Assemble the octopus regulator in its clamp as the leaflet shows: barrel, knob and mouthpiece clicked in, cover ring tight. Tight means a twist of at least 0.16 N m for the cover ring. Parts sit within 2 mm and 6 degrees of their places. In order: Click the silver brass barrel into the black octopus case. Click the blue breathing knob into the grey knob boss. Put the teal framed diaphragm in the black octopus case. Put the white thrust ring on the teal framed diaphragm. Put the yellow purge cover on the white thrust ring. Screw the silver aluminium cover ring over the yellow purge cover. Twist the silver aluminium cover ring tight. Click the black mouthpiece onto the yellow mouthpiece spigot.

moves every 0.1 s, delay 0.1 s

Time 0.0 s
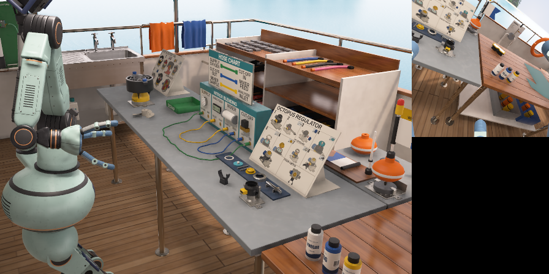C523 R424631554594515529530494405142t500418647i571541647m429541647e371551587

hold
R500502500
R499508500e501508501
R499515499e502516502
R499521499500500500500e503522502
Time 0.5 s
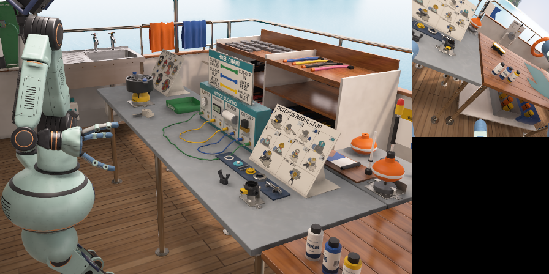C523 R424633555594516529530493405142t500418647i571541647m429541647e371553587

R499524499e503522498
R501524501e502522497
R501521501e502521500
R500519500e502520502
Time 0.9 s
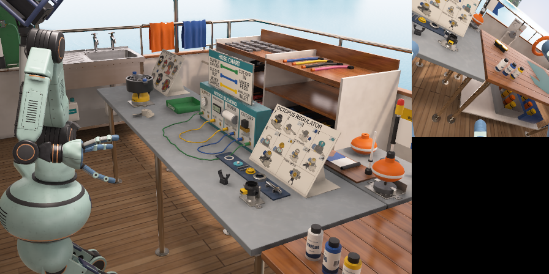C523 R424644554594516529530494405142t500418647i571541647m429541647e372562586

R500520500e502521500
R501520500e502520500
R501521500e502520499
R500520500e502520499
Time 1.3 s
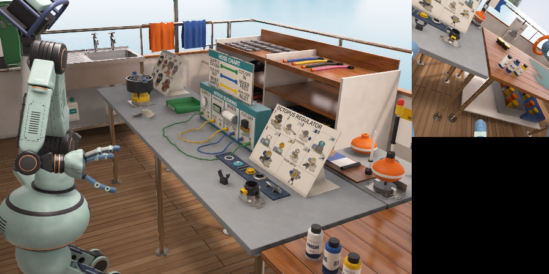C523 R424653554594516529530493405142t500418647i571541647m429541647e372572586

R500520500e502519500
R500520500e502520500
R500517500e502519503
R500511500e501515506
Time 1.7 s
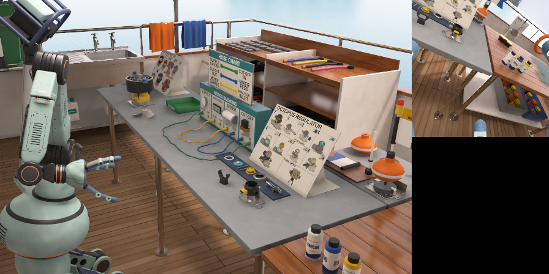C523 R424662554594516529530494405142t500418647i571541647m429541647e373580586

hold
hold
hold
R500501500
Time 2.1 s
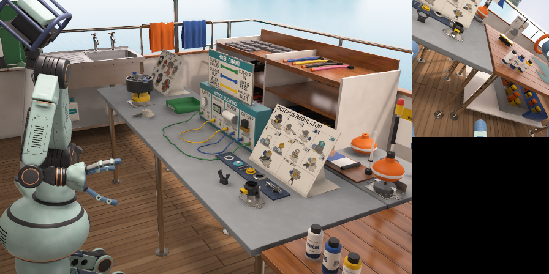C523 R424663555594516529530493405142t500418647i571541647m429541647e374584587

hold
B501500500
B507500498
B517500496
B528500493
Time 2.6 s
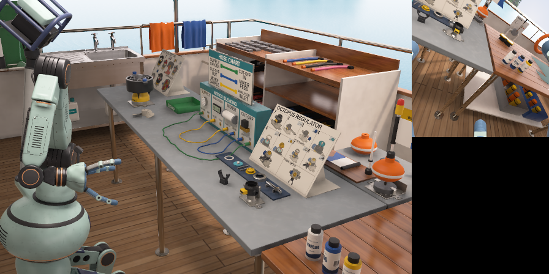C523 R424664555594516529530493405142t500418647i571541647m429541647e374584588

R502500502500500500500 B539500490
B547499488
B554499487
B560499486
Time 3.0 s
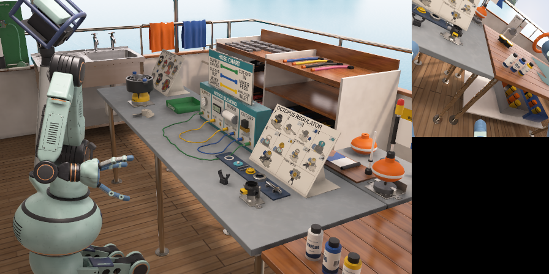C523 R435663563595515526527494404142t500418647i571541647m429541647e386584597

B564499484
B566499483
B566499483
B565499484
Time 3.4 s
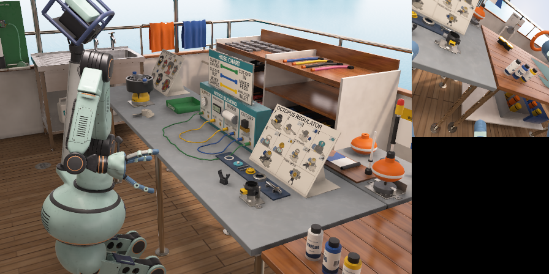C523 R455664576596515522523494403142t500418647i571541647m429541647e407584612

B561499485
B556499486
B550499487
B543500489
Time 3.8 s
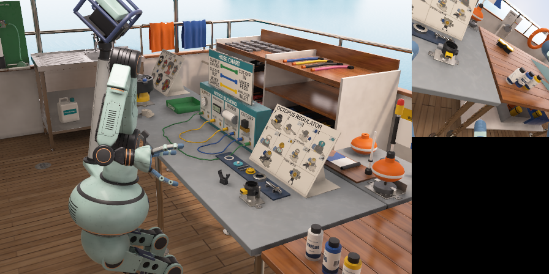C523 R475664587597516517518494402142t500418647i571541647m429541647e429584626

B533500492
B523500495
B511500497
hold
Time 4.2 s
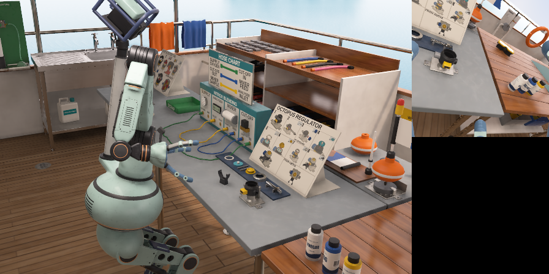C523 R487664594598516514516493401142t500418647i571541647m429541647e441584633

hold
hold
hold
hold
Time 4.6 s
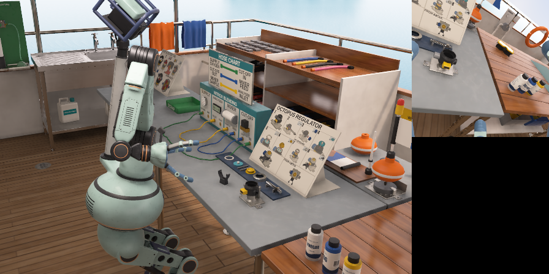C523 R486664594598515514515494401142t500418647i571541647m429541647e442584634

hold
hold
R502500501502500501500t500512500i490494500m510494500
R504501501505499503500
R507503502509498505500t500511499i491495499m509495499
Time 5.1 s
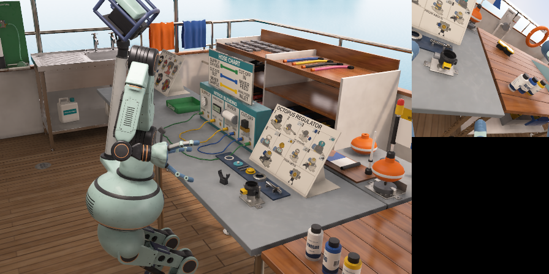C523 R487664594598516515515495401142t500421647i568539647m432539647e442584634

R510504503512498507500t500507499i491495499m509495499
R514504505516497510500t500506500i490495500m510495500
R517504506520497513500t500505500i490494500m510494500
R519505505521498515500t500506500i489494500m511494500
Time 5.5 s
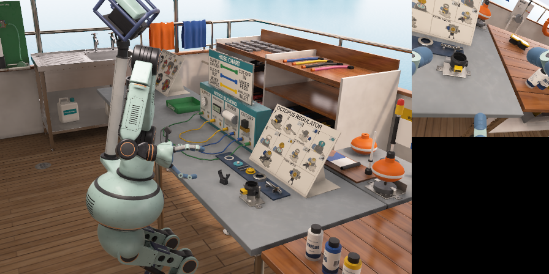C523 R490665595596521520518511402116t500433646i557533646m443533646e445584636

R519506506521498515500t500507500i490494500m510494500
R520506507522499516500t500508500i490494500m510494500
R520505506521500518500t500508500i490494500m510494500
R520505506519501519500t500509500i490494500m510494500
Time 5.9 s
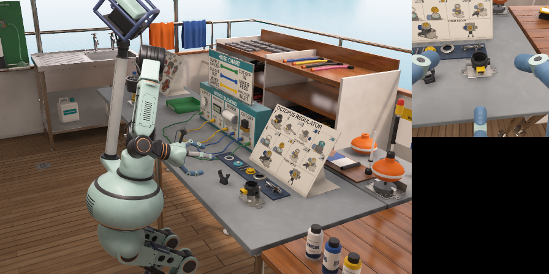C523 R500668599587535534514549414089t500442647i543525647m457525647e449584638

R521506507519502519500t500509500i490494500m510494500
R521506507518503519500t500510500i490494500m510494500
R521506507516504520500t500512500i489494500m511494500
R521505507515505520500t500512500i491495500m509495500
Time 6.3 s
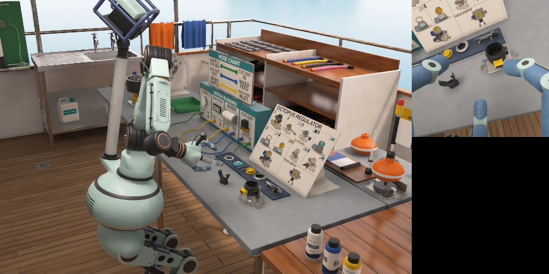C523 R509671602576547545495573432063t500454647i531518647m469518647e454585640

R522505507514506520500t500512500i495497500m505497500
R521506507513507520500t500512500i497498500m503498500
R521506507511508520500t500504499i494496498m506496498
R521506507510509520500t500514494i480488490m520488490
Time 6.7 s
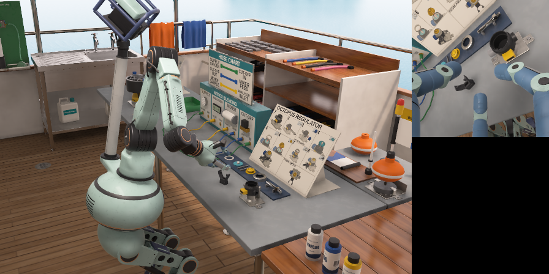C523 R517673605565557550470580448042t500467647i523514647m477514647e459586641

R521506507509510520500t500505499i494497498m506497498
R521507507508511519500t500514496i486492493m514492493
R522507508507511519500t500496503i512507505m488507505
R522508508506512519500t500495503
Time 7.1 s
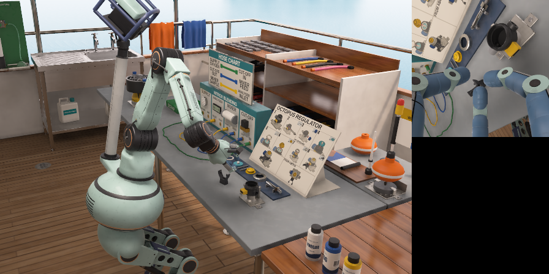C523 R527677609551569552437571468015t500479644i511506642m489506642e463587642

R523509508505514518500
R524509509504516516500
R525510510503518515500i502501501m498501501
R525511510502519514500
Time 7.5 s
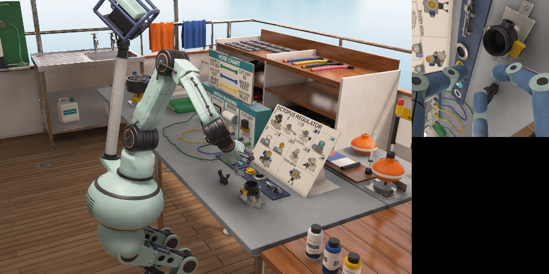C523 R535680612542576549417555486034t500475647i521512646m479512646e468589644

R526512510501520513500
R525513510500521512500
R523514509501520512500
R520513508502519513500
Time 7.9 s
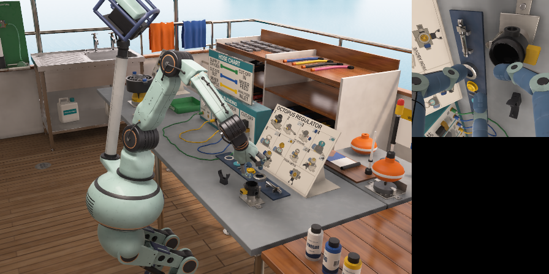C523 R546686616538584540407536513036t500474647i523513647m477513647e472590647

R518512506502517513500
R514510505501514511500
R510509504501511509500
R506506502501507506500
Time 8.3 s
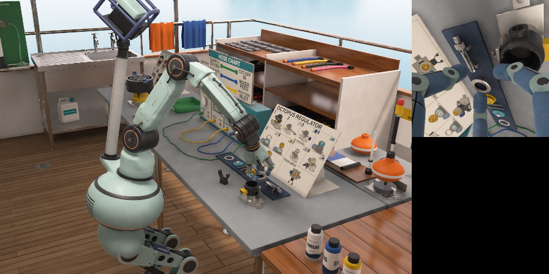C523 R555692620529590533410515540036t500474647i523513647m477513647e478593647

R504503501501504503500
R502502501
R500501500500501501500
R500500500
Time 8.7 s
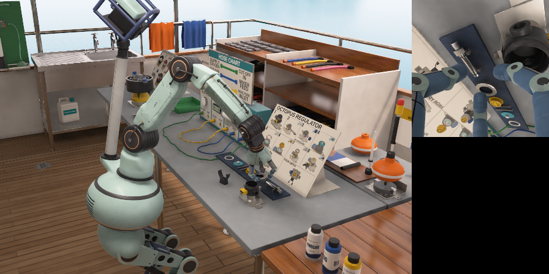C523 R557694620526591532412509547036t500474647i523513647m477513647e480595647

R500499500500500500500
hold
R500500500
R502502501
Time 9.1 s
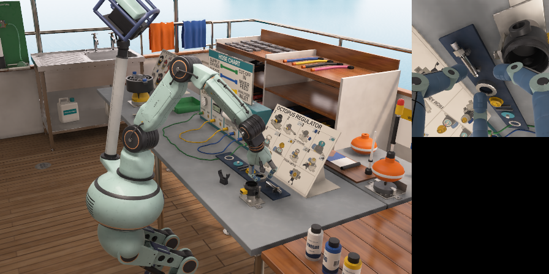C523 R557694620526591532412508548036t500474647i523513647m477513647e480595647

R507506503
R514512505500501499500
R521518508500502499500
R525522510500503500500
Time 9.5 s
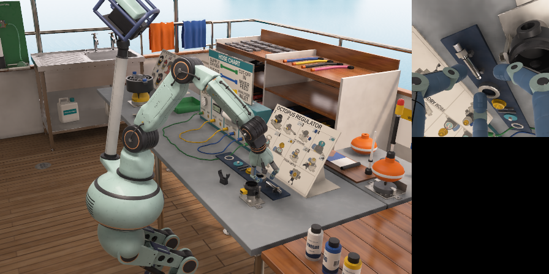C523 R560697622526591532413509548036t500474647i523513647m477513647e483597646

R527525511500503500500
R523524511500503499500
R517522510
R511519507
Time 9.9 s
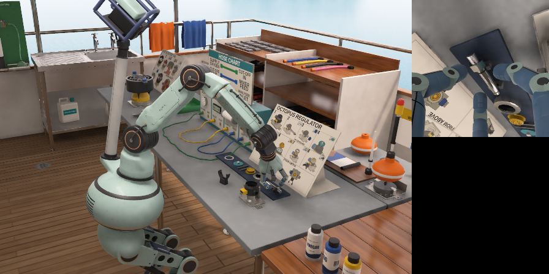C523 R571707626527591531415508552036t500474647i523513647m477513647e491603645

R507516505
R504511504
R502506502
hold
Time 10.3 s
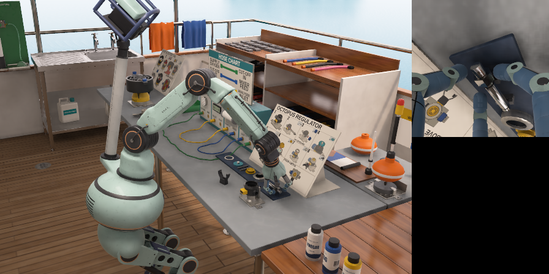C523 R575714629528591530415509552036t500474647i523513647m477513647e495607645

hold
Rt500506500i496498500m505497500
hold
Rt500506500i495498500m505497500
Rt500506500i498499500m505497500
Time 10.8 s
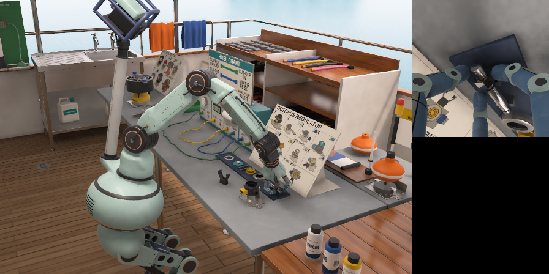C523 R575714629528591530415509552029t500479647i520512647m480511647e495608645

Rt500505500i500500499m505497500
Rt500506500m505497500
Rt500506500m505497500
Rt500506499m501500499
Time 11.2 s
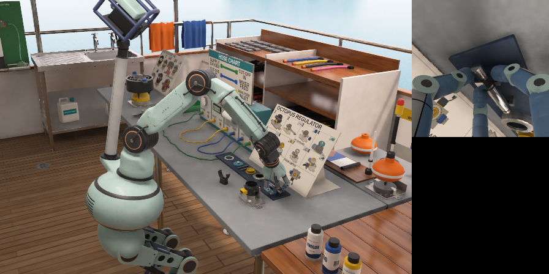C523 R575714629528591530415509552022t500484647i520512647m485508647e495607645

Rt500502499m503498499
Rt500505497i493496498m508495496
Rt500506496i491494496m511494494
R500499500t500505497i493495497m509495495
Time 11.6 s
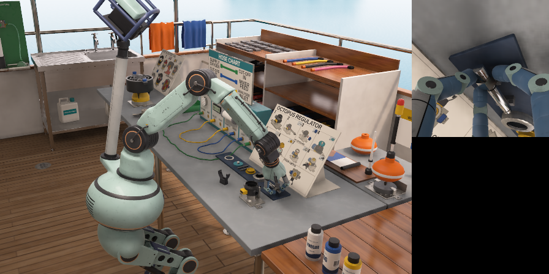C523 R575714629528591531415509552020t500487647i521512646m486508647e495607645

R500496499i493495497
R500492500t500506497i491495496
R500488500t500507497i490494496m508496496
R500487500
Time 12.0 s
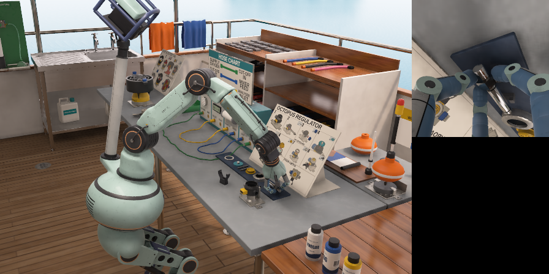C523 R575713629528591530415509552017t500488646i520512646m488507646e495607645

R500489500
R500492500
R500494500
hold
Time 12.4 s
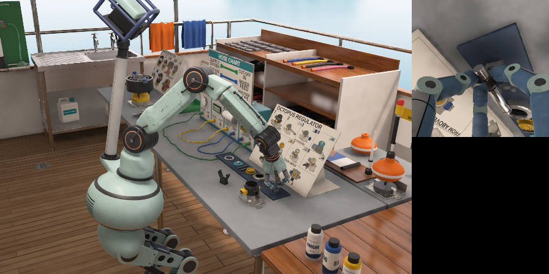C523 R575708629528591530415509552016t500488646i520512646m488507646e493605646

hold
hold
R499496498500500498500
R498491497499500496500
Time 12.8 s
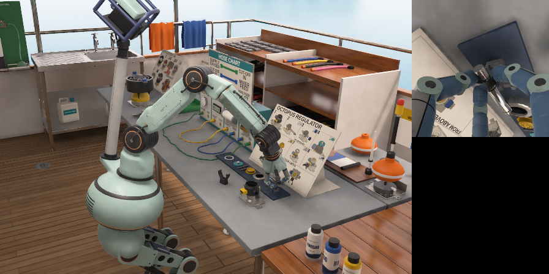C523 R575707629528591530415509552016t500488646i520512646m488507646e493605646

R495485494499500493500
R492480491498500491500i490493495
R488475485498500491500
R484472480498500491500
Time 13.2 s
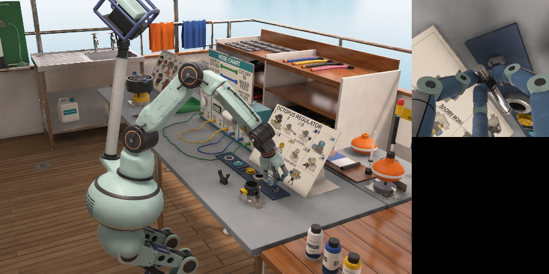C523 R573701626537588529417518552016t500488646i520512646m488507646e487600647

R481475475499500493500
R478480470499500495500
R476488465500500498500
R476496463
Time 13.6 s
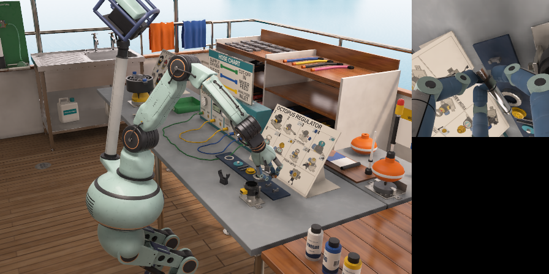C523 R566691617546584527419528552016t500488646i520511646m488507646e478594647

R479505461501500501500
R483514461502500502500
R488521464503500503500
R493524468503500504500
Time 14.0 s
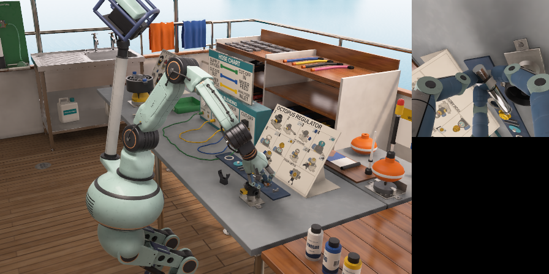C523 R556692599546584528419527552016t500488646i520511646m488507646e478596638

R497523474504500505500
R500520480504500505500
R501515486503500504500
R502510492502500503500t501507497i490492495m507496497
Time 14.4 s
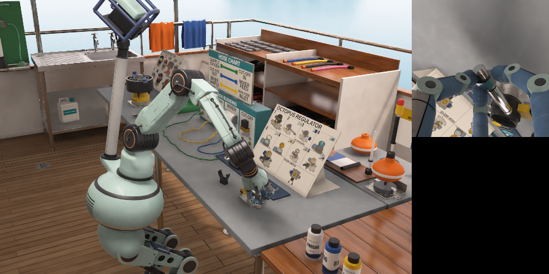C523 R554701587541585533417519553016t500488646i520511646m488507646e483604626

R501505497
hold
hold
hold
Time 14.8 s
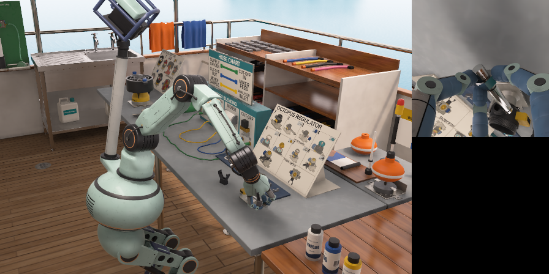C523 R554704585538586535417515553016t500488646i520511646m488507646e485608623

R502500501
R505501503
R508503505500501499500
R509504507501501499500
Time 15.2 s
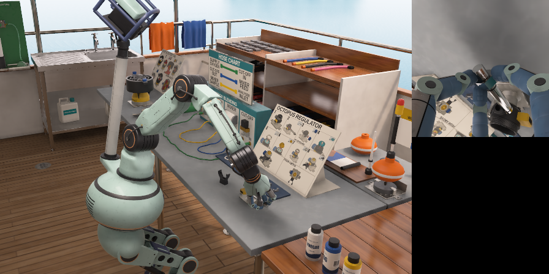C523 R555704586538586535417515553016t500488646i520511646m488507646e485608623

R509505508
R509505507501500499500
R506503507
R502501507500501499500
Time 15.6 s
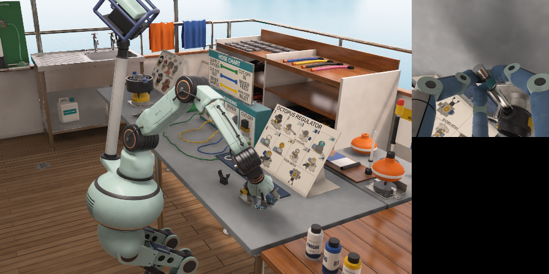C523 R559706589540585536417516554016t500488646i520511646m488507646e487609624

R499500507
R497501507t501507496i489493494m506497497
R496500507
R496500506
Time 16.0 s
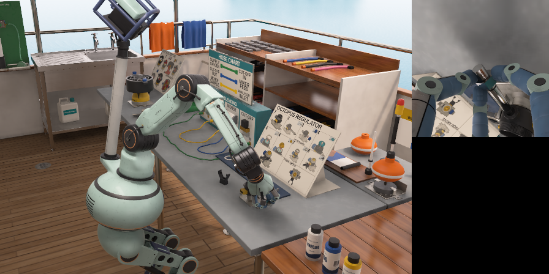C523 R559707592541584535418517555016t500488646i520511646m488507646e487608626

R498500505
R499500504
hold
hold
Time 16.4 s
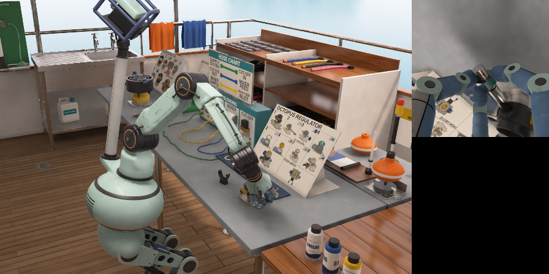C523 R558707594541584535418517555016t500488646i520511646m488507646e486606627

hold
R498500504
R496500508501500501500
R495500509
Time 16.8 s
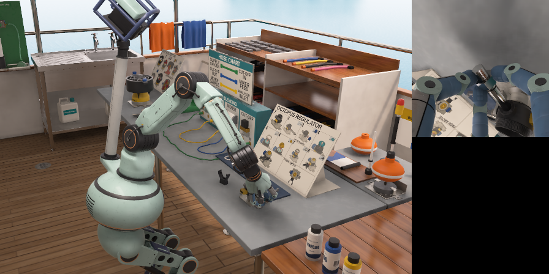C523 R558707595541584536418516555016t500488646i520511646m488507646e486606628

R496501508
R497500507
R496500506
R497500505
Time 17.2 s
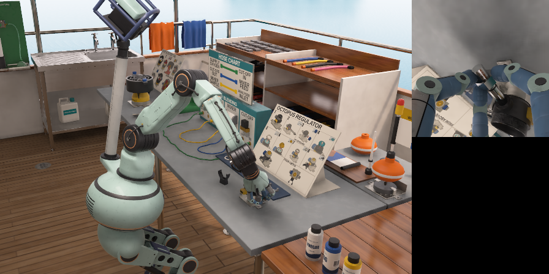C523 R556707598540584536418516555016t500488646i520510646m488506646e485604630

R497500505t501509496i487494494m507497497
R497500505t501511495i486494494m508496497
R498500505t501512494i485493493m509496496
Rt501512494
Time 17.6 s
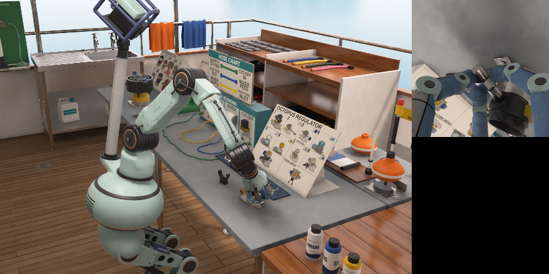C523 R555707600540584536418516555016t500488646i520510645m488506646e485603631

Rt501511495
Rt501511495
Rt501511494
Rt501509496i488494495m507497497
Rt500503499i496498499m502499499
Rt500499500i501501500m499501500
Rt500497500i503502500m497502500
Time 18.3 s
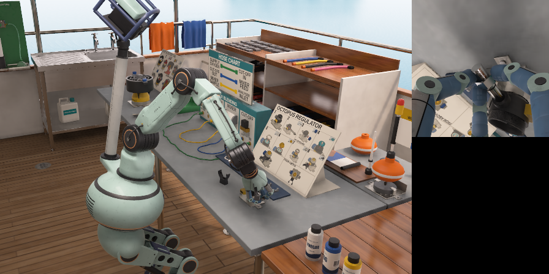C523 R555707600540584536418516555017t500487647i521510646m488506647e485603631

Rt500495500i504503500m496503500
Rt500490499i507505500m491505500
Rt500491500i504504501m493505500
Rt500495500i500501501
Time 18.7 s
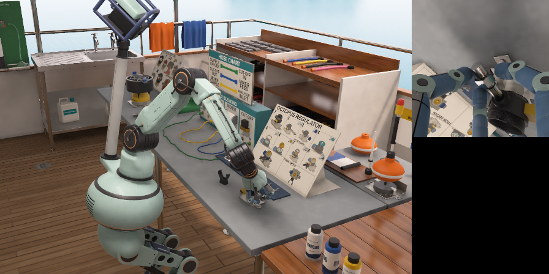C523 R555707601540584536418515555027t500481647i525513646m484508647e485603631

R500500499500501500500i495498500
R500501498501507501500i494497500
R500501497502514503500
R500501496504521505500
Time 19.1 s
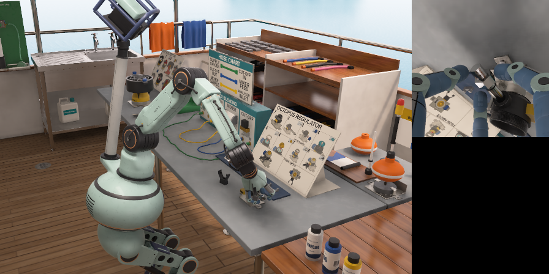C523 R555707600541584534422514561033t500476647i522513646m479512647e484603631

R500502495504525506500
R500502495504525507500
R500502497504522506500
R500501499502513503500
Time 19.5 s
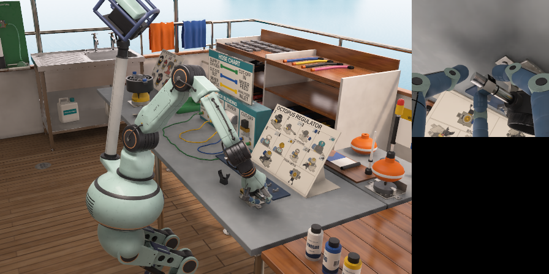C523 R555708598544587524448503585032t500476647i521512646m479512647e483601634

R500500500501504501500t500505500i496498500m504497500
R500500500
R500501500500500500500t500505500i496498500m504498500
Rt500505500i496498500m505498500
